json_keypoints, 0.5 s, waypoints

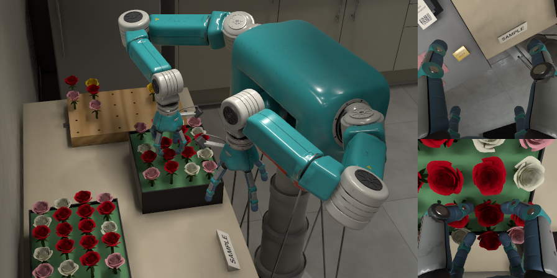R 321 -185 122, 0 1 -100, 88 47 0, 54, tips 0 -34 123, 33 0 123, 0 33 123, -34 0 123. L 349 228 305, -1 0 -100, 0 -100 0, 126, tips 0 73 123, 73 0 123, 0 -73 123, -73 0 123. Base. Camera 951 1118 1259, -40 -68 -61, -87 49 3
{"right": {"points": [320.7, -185.5, 241.9, 288.5, -202.2, 121.7, 353.5, -167.3, 122.1], "thumb": [0.0, -33.8, 122.9], "index": [33.3, 0.0, 122.9], "middle": [0.0, 33.4, 123.1], "ring": [-33.7, 0.0, 123.3]}, "left": {"points": [350.0, 227.6, 425.0, 349.4, 154.5, 305.0, 349.4, 300.6, 305.0], "thumb": [0.0, 72.7, 123.1], "index": [72.8, 0.0, 123.1], "middle": [0.0, -72.8, 123.1], "ring": [-72.8, 0.0, 123.1]}, "base": [0.0, 0.0, 0.000]}

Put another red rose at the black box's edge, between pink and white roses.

{"right": {"points": [346.5, -323.7, 270.4, 314.2, -340.9, 150.3, 379.5, -305.9, 150.6], "thumb": [0.0, -33.6, 122.9], "index": [33.6, 0.0, 122.7], "middle": [0.0, 33.7, 122.8], "ring": [-34.1, 0.0, 123.1]}, "left": {"points": [349.8, 227.5, 425.0, 349.2, 154.4, 305.1, 349.3, 300.5, 305.0]}}
